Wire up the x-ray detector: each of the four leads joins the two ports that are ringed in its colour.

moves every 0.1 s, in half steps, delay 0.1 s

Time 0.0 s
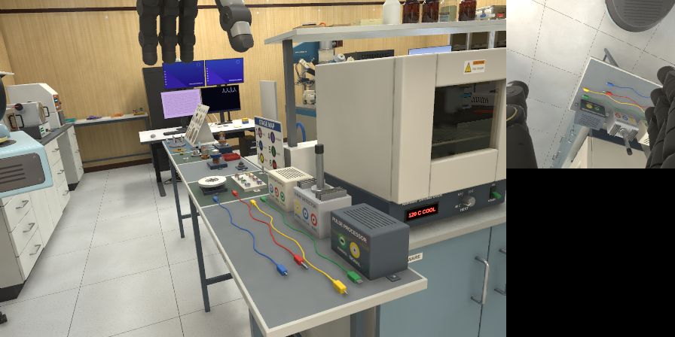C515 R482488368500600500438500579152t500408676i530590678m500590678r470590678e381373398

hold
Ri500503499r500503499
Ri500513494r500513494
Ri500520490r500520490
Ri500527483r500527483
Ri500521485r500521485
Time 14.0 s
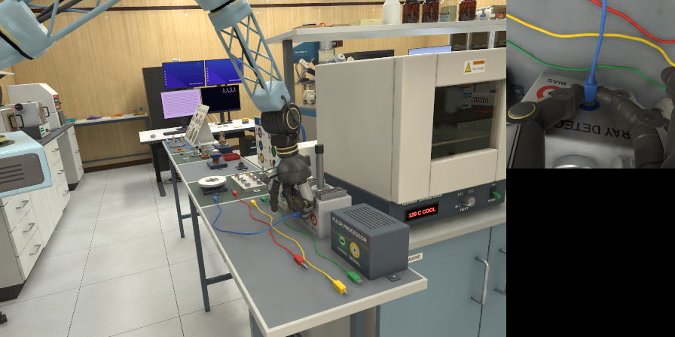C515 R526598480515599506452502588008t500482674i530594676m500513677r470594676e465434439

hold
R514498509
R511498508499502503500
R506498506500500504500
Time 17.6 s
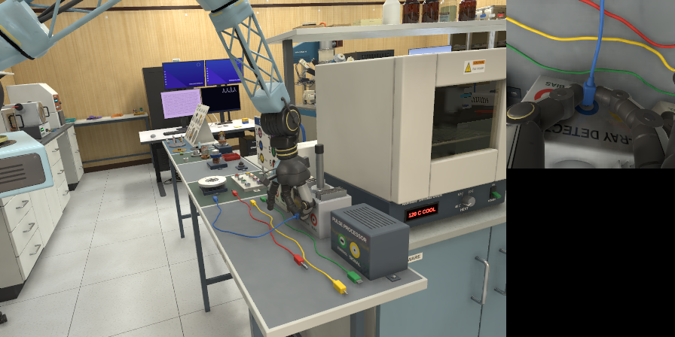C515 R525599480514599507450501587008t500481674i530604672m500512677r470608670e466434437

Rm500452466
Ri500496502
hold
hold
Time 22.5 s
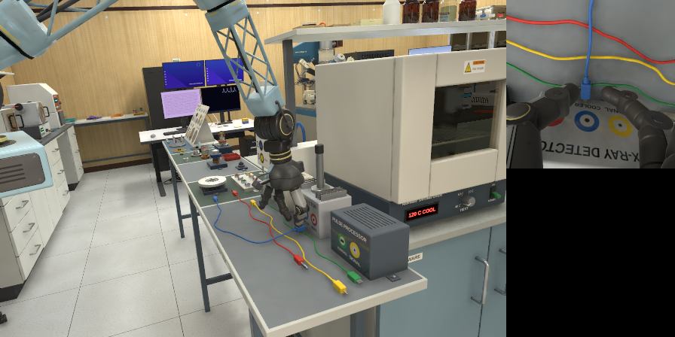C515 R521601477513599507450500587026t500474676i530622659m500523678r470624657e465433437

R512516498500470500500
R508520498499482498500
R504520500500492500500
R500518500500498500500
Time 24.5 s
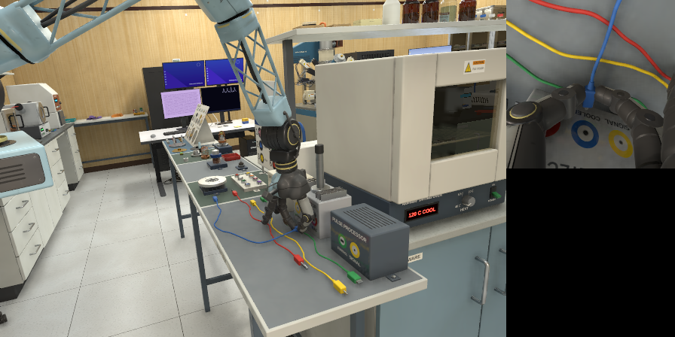C515 R523607477512599509436501577008t500482675i530605672m500514677r470610667e471440432

R488476502500518500500i500504497r500493504
R487468505500524500500r500493504
R488468507500524500500r500493504
R493470508500522500500
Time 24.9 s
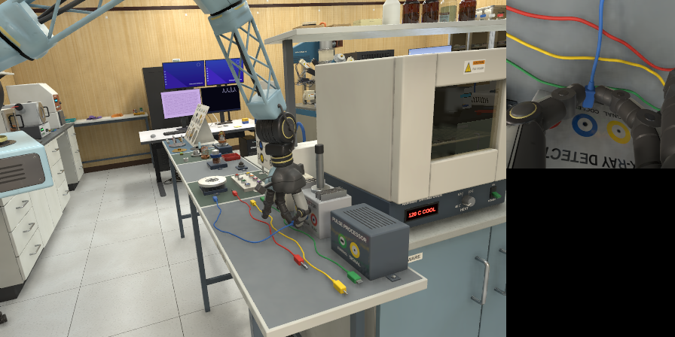C515 R521602477513599507447501585008t500482675i530602674m500513677r470602672e467435435

R495478507500516500500r500494503
R497486504498510501500
hold
hold
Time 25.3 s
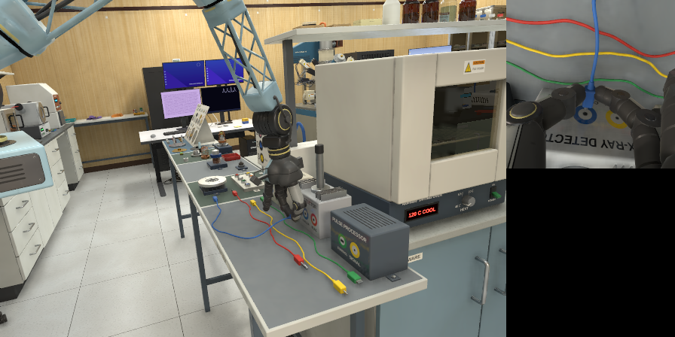C515 R520598478514599506456501590008t500482675i530602674m500513677r470595676e463431439

R500500500
hold
hold
R503500501
hold
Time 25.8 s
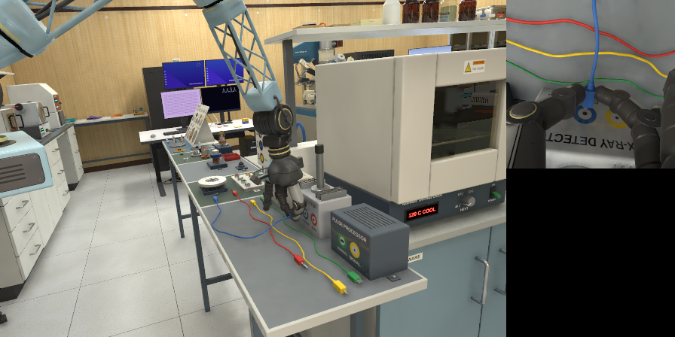C515 R520598478513599505456501590008t500482675i530602674m500513677r470595676e463431439

R505498502500502500500
R505498502
R506498503
R508500502
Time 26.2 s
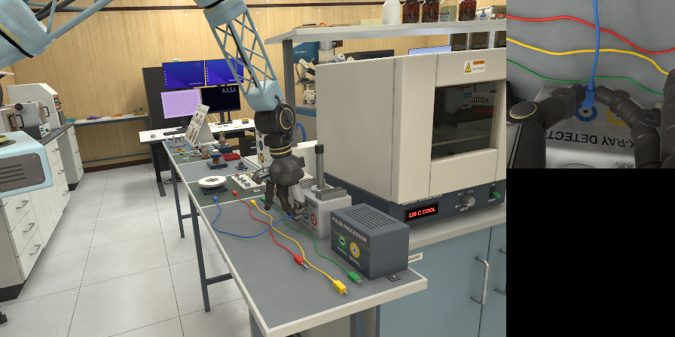C515 R521598479513599505457501590008t500482675i530602674m500513677r470595676e463431439

hold
R505500502
hold
R504500503
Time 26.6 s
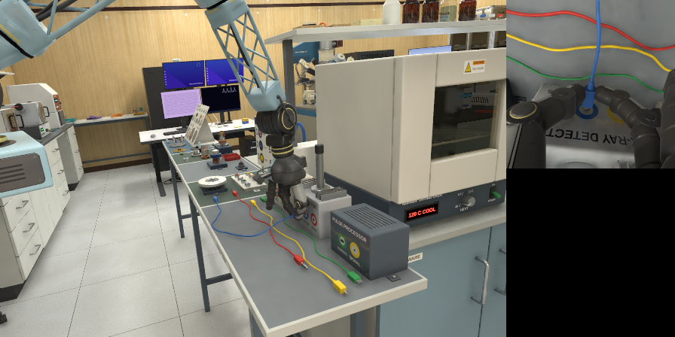C515 R522598479513599505457501590008t500482675i530602674m500513677r470595676e464432439

hold
R504498503
R505498502
R506500503
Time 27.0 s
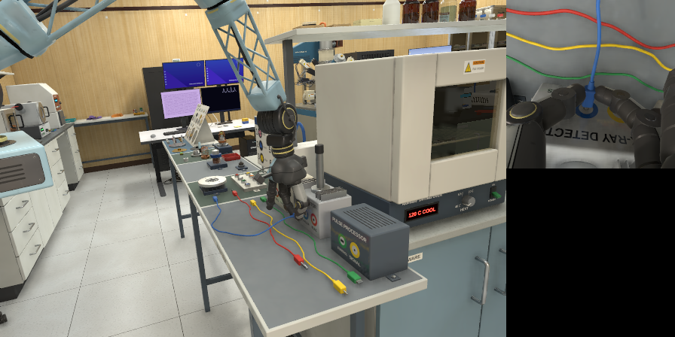C515 R523598479513599505457501590008t500482675i530602674m500514677r470595676e464432439

R508500502
R509498504
hold
hold
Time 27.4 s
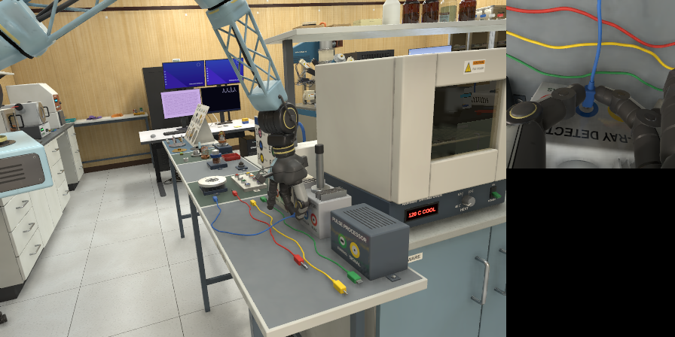C515 R523598480513599505457501590008t500482675i530602674m500514677r470595676e464432439

hold
R501502502
R497502499
R495504498
R491504496
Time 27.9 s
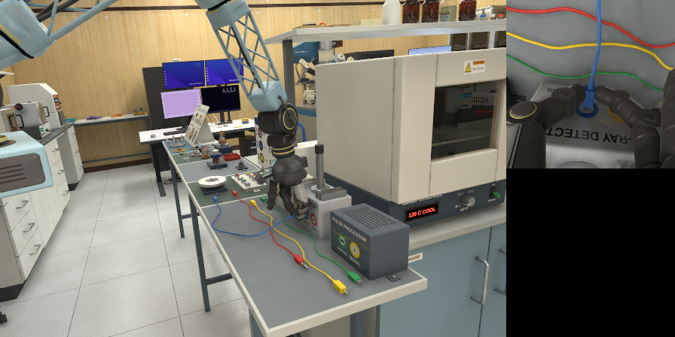C515 R523598480513599505457501590008t500482675i530602674m500514677r470595676e464432439

R491504496
hold
R501500502
R504500503
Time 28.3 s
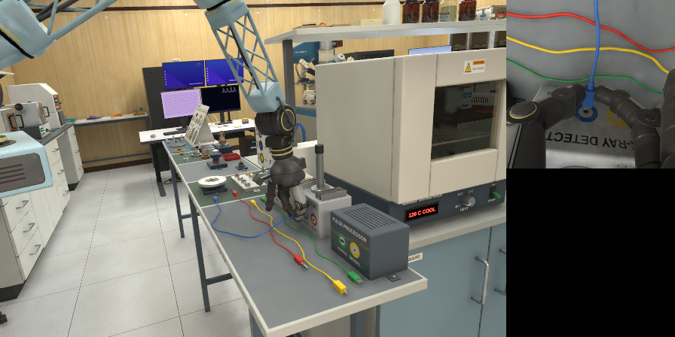C515 R522599479513599505457501590008t500482675i530602674m500514677r470595676e464432439

hold
R503500501
R504498500
R505498502
R506500503
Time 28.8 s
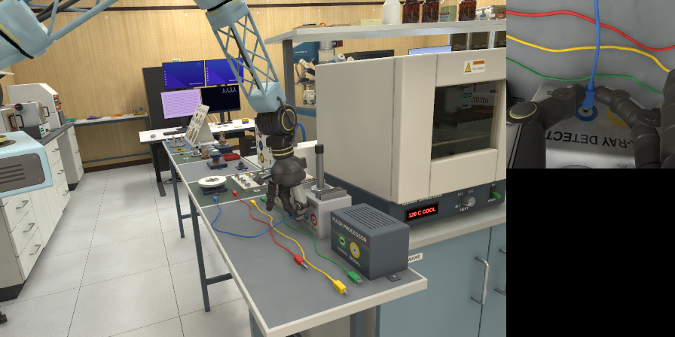C515 R522599479513599505457501590008t500482675i530602674m500514677r470595676e464432439

R509500504
hold
R500500500500500500500
hold
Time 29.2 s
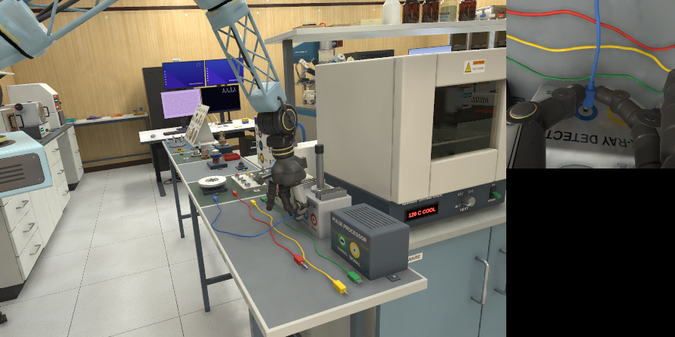C515 R522599479513599505457501590008t500483675i530602674m500514677r470595676e465433439

hold
hold
hold
hold
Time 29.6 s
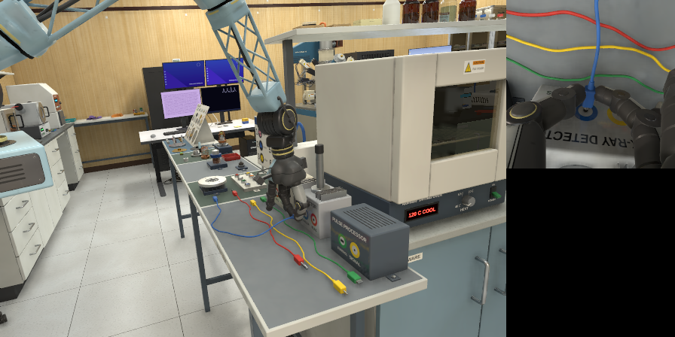C515 R522599479513599505457501590008t500483675i530602674m500514677r470595676e464432439

hold
R501498497501500497500
R498496496
R496494497
R499496498
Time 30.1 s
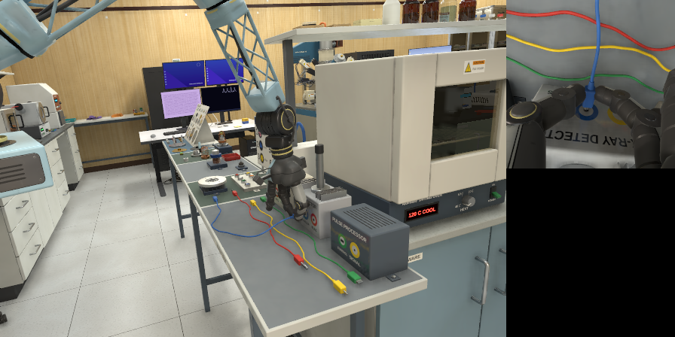C515 R522598479514599505457501590008t500483675i530602674m500514677r470595676e464432440

hold
R503500501
R503500501
R504500503
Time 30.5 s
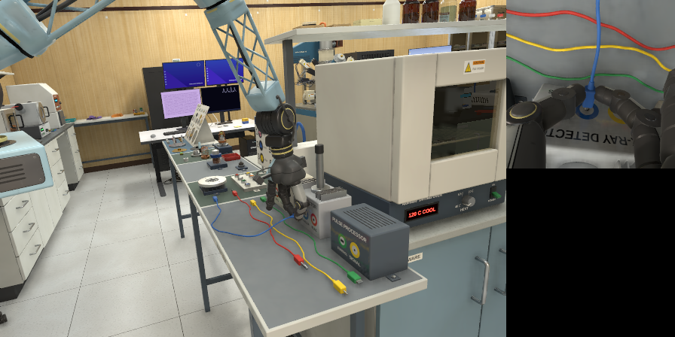C515 R522598479514599505457501590008t500483675i530602674m500514677r470595676e464431439

R505500502
hold
R505500502
R506500503
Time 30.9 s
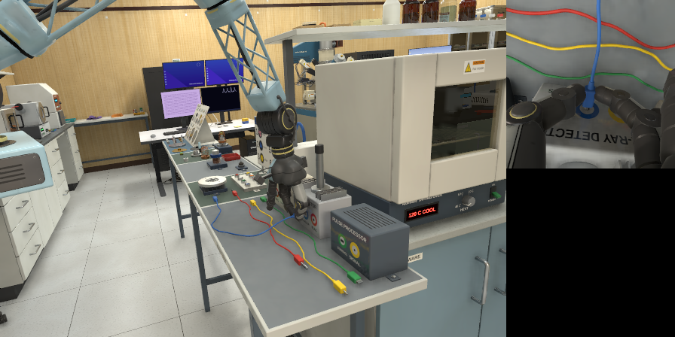C515 R523598479514599505457501590008t500483675i530602674m500514677r470595676e464432439

R507498505
R509498504
hold
hold
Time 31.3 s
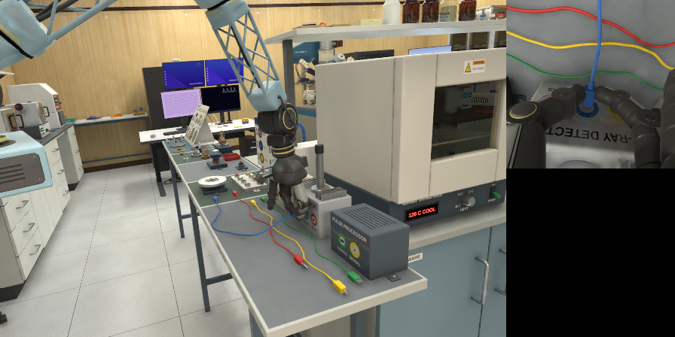C515 R523598479514599505457501590008t500483675i530602674m500514677r470595676e464432439

Rm500453468
R504500503502498499500t500533482m500449464
R502500504502496499500t500534481m500449463
R501500502502494499500
R502500504499494498500
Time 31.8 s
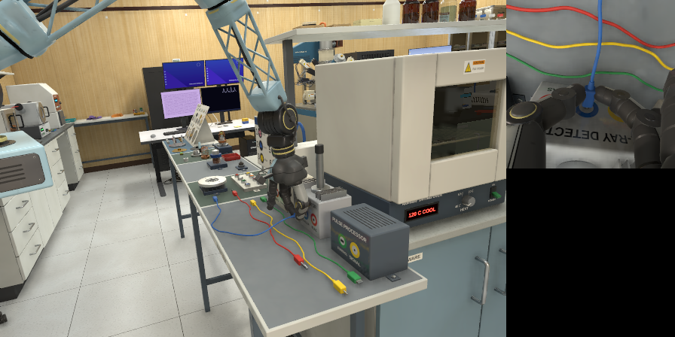C515 R523598479514599506456501590008t500483675i530602674m500513677r470595676e465432438

R505500504
R508500507500498500500
R514498509
R516498509
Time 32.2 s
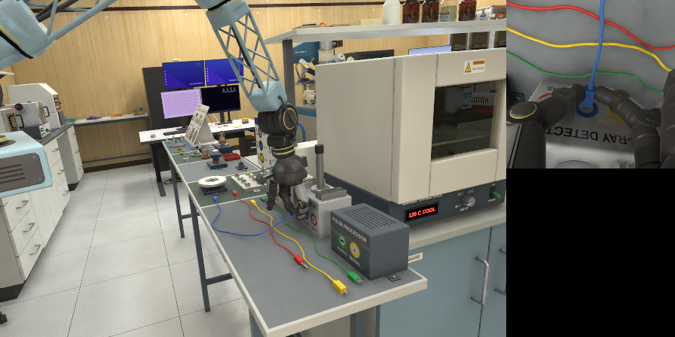C515 R523598479514599506454501589008t500483675i530602674m500513677r470595676e465432438

R519500510
R522500511
R519500510
R519498510
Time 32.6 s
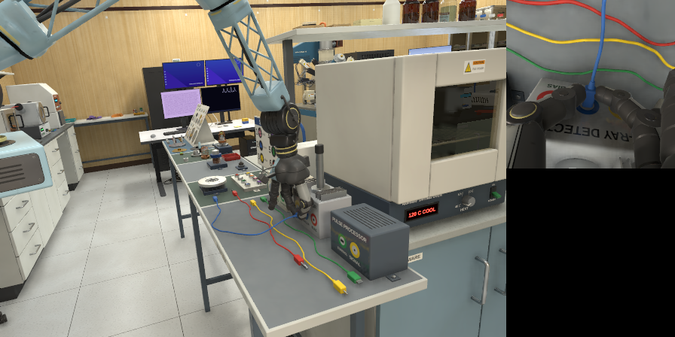C515 R525598480513599505454501589008t500483674i530602674m500514677r470595676e465433438

R501500502500500500500
R499500503502500499500
hold
hold
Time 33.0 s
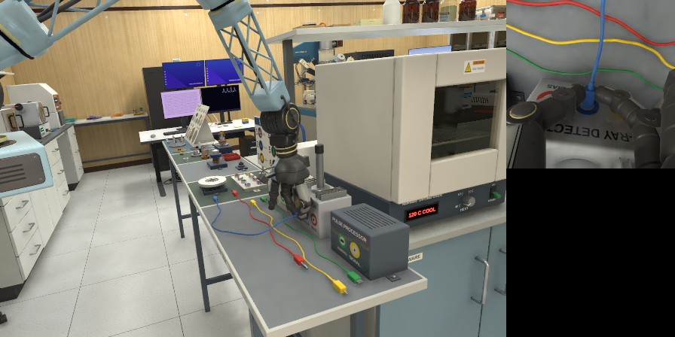C515 R525598480513599506455501589008t500483675i530602674m500514677r470595676e465433438

hold
hold
R499500503501498497500
R497500504
hold
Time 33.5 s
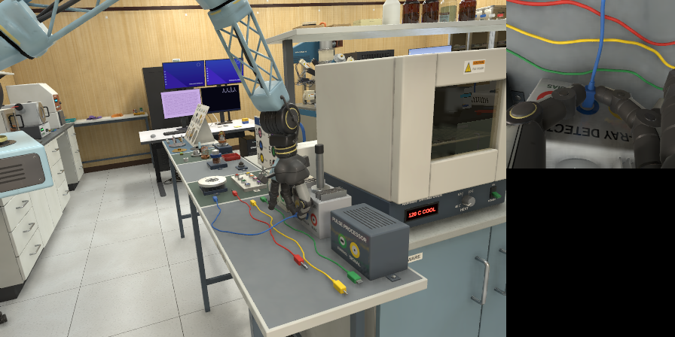C515 R524598480514599506454501589008t500483675i530602674m500514677r470595676e465433438

R497500504500498500500
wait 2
Rt500518492i500503498m500471486
R499500503t500501500i500501500m500499500
Rt500499500m500500501
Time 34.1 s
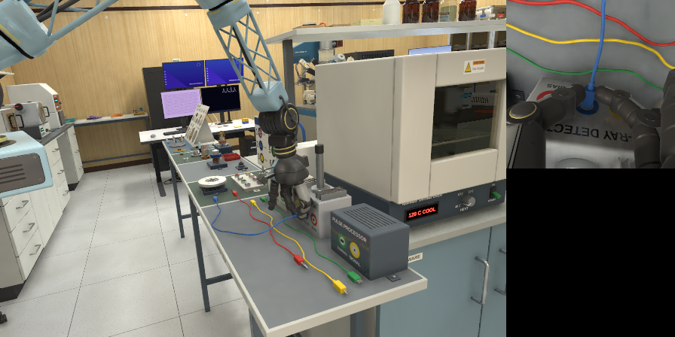C515 R524598480514599506454501589009t500482675i530601675m500514678r470595676e465433438

R499500503i500501499m500500499
R499500503t500500499m500500499
R498496501t500500499m500501499r500502499
R495486498501502502500t500496500i500506497m500506500r500507497
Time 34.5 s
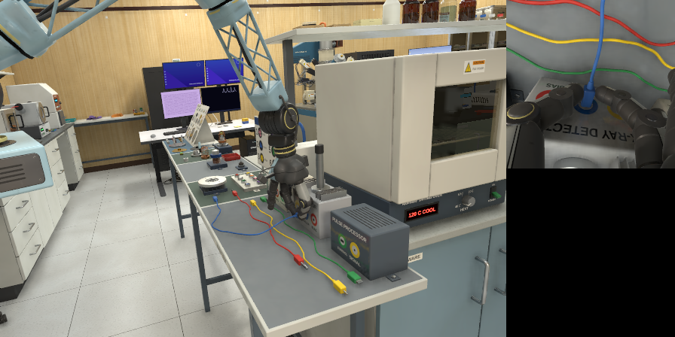C515 R524598480514599506454501589013t500479675i530601674m500516678r470595676e465432438

R489474492503506501500t500493500i500514491m500509500r500516492
R484462470506516503500t500492500i500517488m500507500r500517490
R481460444509522504500t500496500i500514490r500516489
R488470423512526505500t500500501i500510492r500514489
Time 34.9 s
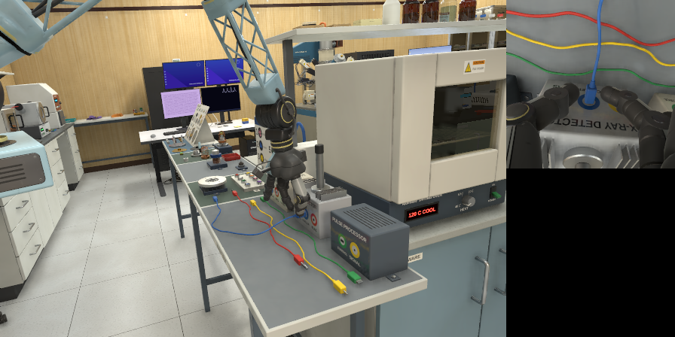C515 R522592476513599508461498592027t500472675i530616665m500523678r470611667e463428435

R494488412512526505500i500506495r500511492
R497506411512528505500i500504496
R497516415511526503500t500501500i500502498r500503498
R497528427511524503500
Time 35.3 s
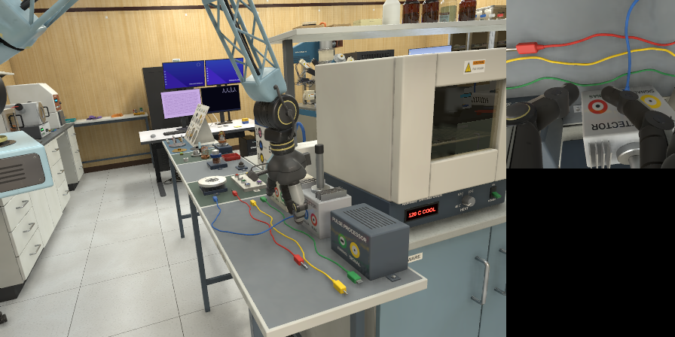C515 R520590459513598514479489597027t500473676i530622659m500524678r470624657e463423418

R499534444510520501500i500505496
R498534462505514502500
R499522478503508501500i500503497
R498510492
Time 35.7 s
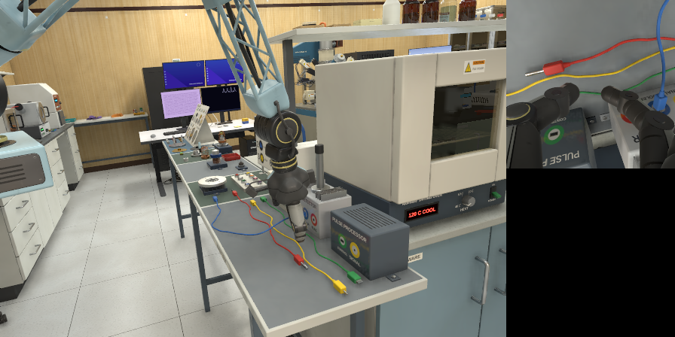C515 R520597448513598518492483598027t500473676i530625657m500524678r470624658e466427406

R499504498500502500500
R500500500
hold
hold
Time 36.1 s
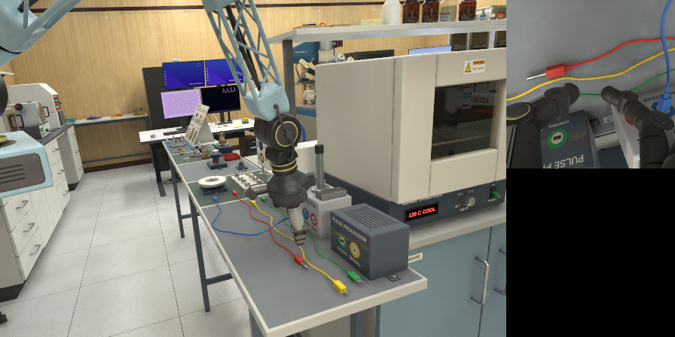C515 R520597447514597518493483598027t500473676i530625656m500524678r470624658e467428405

hold
R499508510500492500500
R494516519500486500500
R493530524500480500500
R491540525500480500500
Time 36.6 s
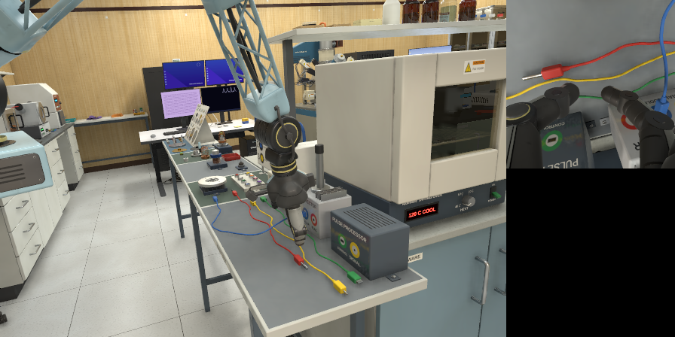C515 R520599449513597518489483598027t500473676i530625656m500524678r470624658e468429406

R484540513501492502500
R477530499500510500500
R464516488500522500500
R454504486500528500500
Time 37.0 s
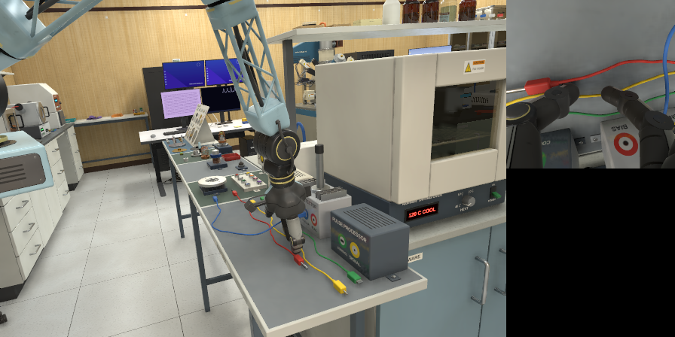C515 R517607452511598519484483597026t500474676i530625656m500524678r470624658e471435408

R458500486500532500500
R470492487497534499500t500498501
R485484492494536501500
R494478497492536502500
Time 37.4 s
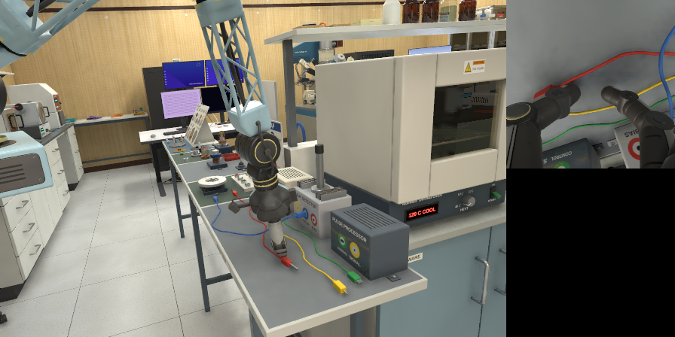C515 R509606449516598516505483598026t500475676i530625656m500524678r470624658e467430417

R500476496492536502500
R501482488492534502500
R499488482492534502500
R500492479492534502500
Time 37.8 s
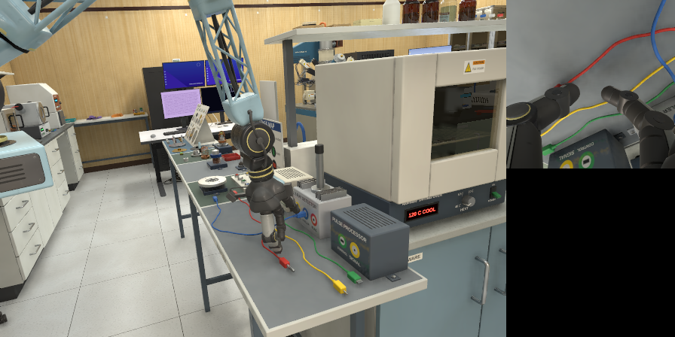C515 R508602447517598507531488594027t500474676i530625656m500524678r470624658e462425430

R502496478492536502500
R502496478492536502500
R501498477493534504500
R501496477493534504500
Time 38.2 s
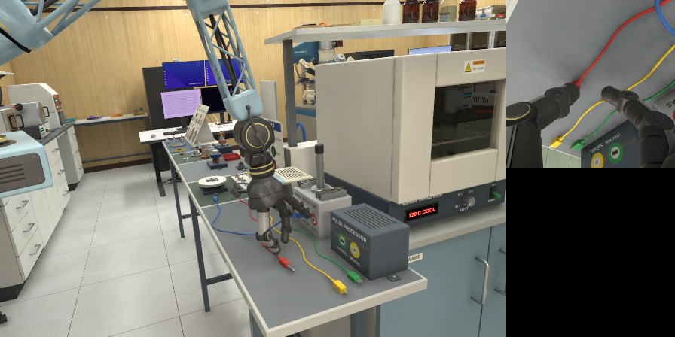C515 R508601443516599498554493584027t500474676i530625656m500524678r470624658e458424440

R503496476493534504500
R502496478494532506500
R499498482496526505500
R501498486496518502500
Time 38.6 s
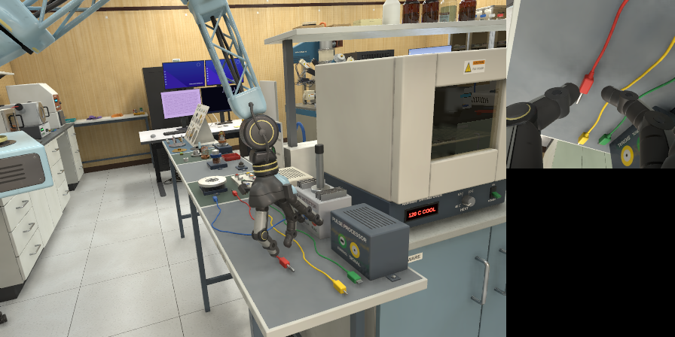C515 R509600438511599490573498568027t500474676i530625656m500524678r470624658e457426447

hold
R500500500498502501500
R500500500
hold
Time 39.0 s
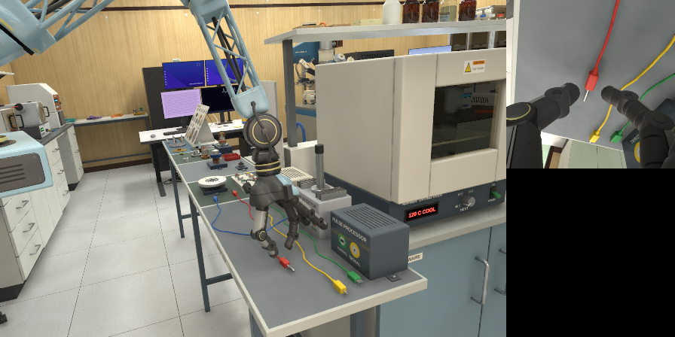C515 R509600436509599488579500562027t500474676i530625656m500524678r470624658e456426450

hold
R499506503500496500500
R501512506500494500500
R504522507500490500500
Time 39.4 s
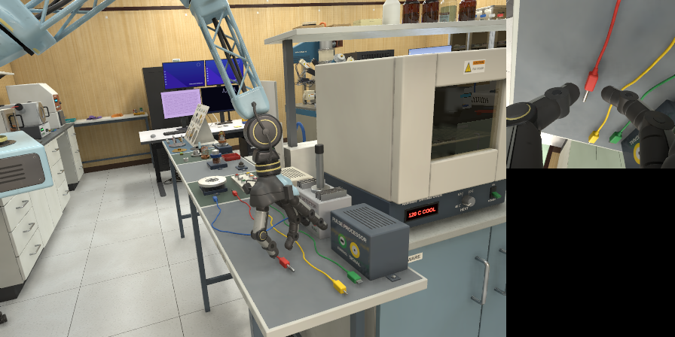C515 R509601436509599488578501563027t500474676i530625656m500524678r470624658e456427450

R504526507500488500500
R502526504
R501522502
R498516501
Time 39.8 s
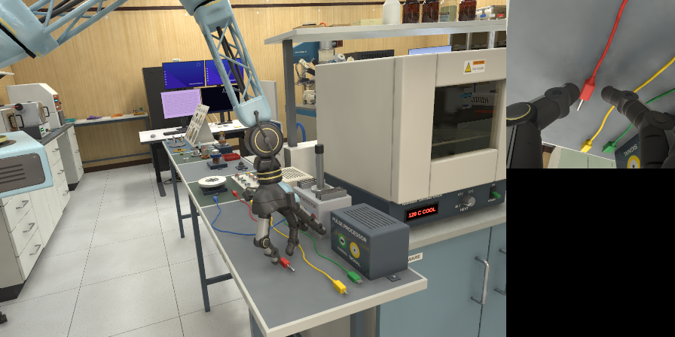C515 R509606438510599488574501567027t500474676i530625656m500524678r470624658e459430450

R500510500t500502500m500499501
R500504500t500505500m500496501
R500504500t500505500
Rt500505500m500494500
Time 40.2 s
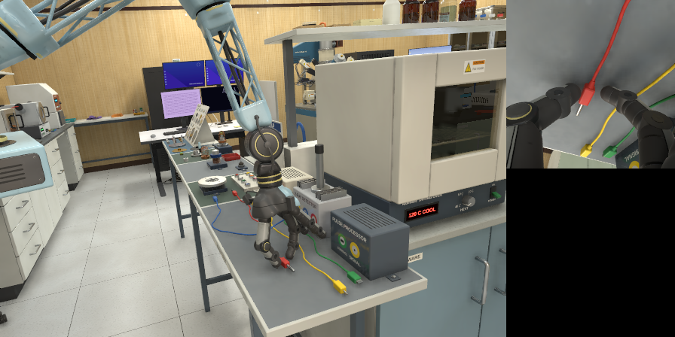C515 R509608438510599488574501567022t500476676i530625656m500522678r470624658e460432450

R497506499t500505500m500494500
Rt500505500m500494500
R500506500t500505500m500494500
Rt500506497i500498502m500490496
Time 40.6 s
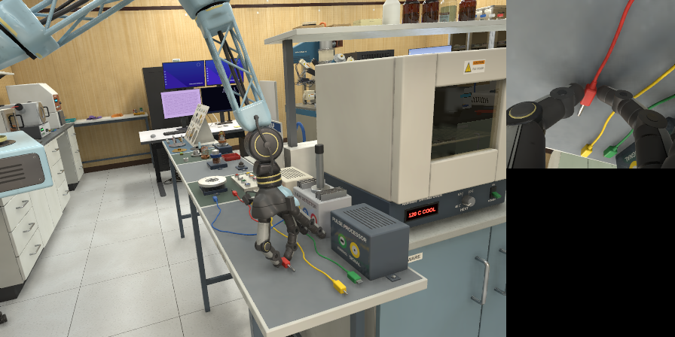C515 R509608437510599488574501567014t500480676i530625656m500517679r470624658e460432450

Rt500518492i500493506m500473486r500497503
Rt500528485i500493506m500458474r500493506
Rt500531484i500492506m500456472r500491508
Ri500492506r500492506
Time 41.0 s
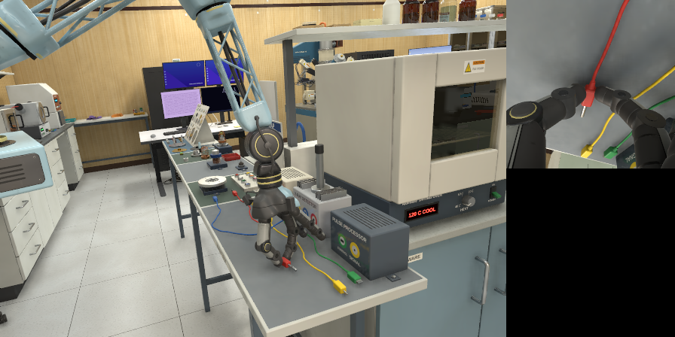C515 R509608437509599488574501567009t500482675i530619662m500514677r470620661e460433450

Ri500492506r500491506
R501502502t500529485i500492505r500494504
R501492502500496500500i500492505
R501480502500490500500i500492505
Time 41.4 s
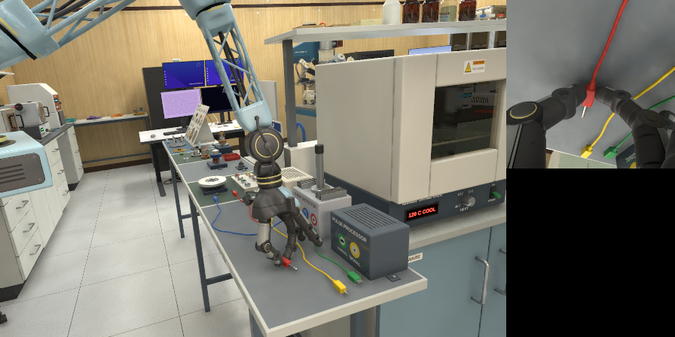C515 R509608437509599488574501567008t500483675i530609669m500515677r470605672e460433450

R498468501500480500500t500527486i500492505m500459475r500503498
R498462501502470499500t500522490i500492505m500466481r500502499
R500460500500464500500t500517493i500491504m500473487r500501500
R501460502500464500500i500495502r500502499
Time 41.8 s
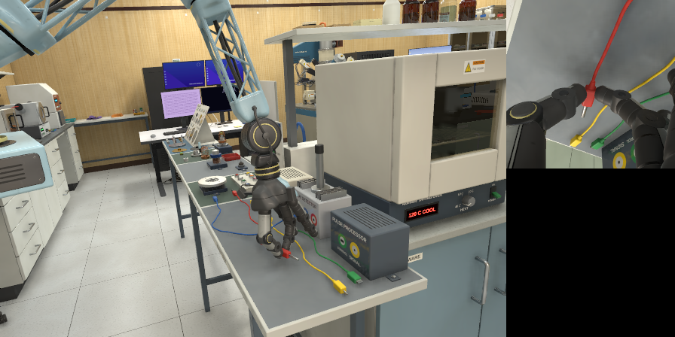C515 R509601438512599490561501579009t500483675i530600675m500515677r470604673e458427447

R500462513500464500500t500521491m500468483r500502498
R501466518500464500500t500524489i500498501m500464480r500501499
R502472524500462500500t500527486m500460476
R502478529501462502500t500529484i500499500m500456472r500496502
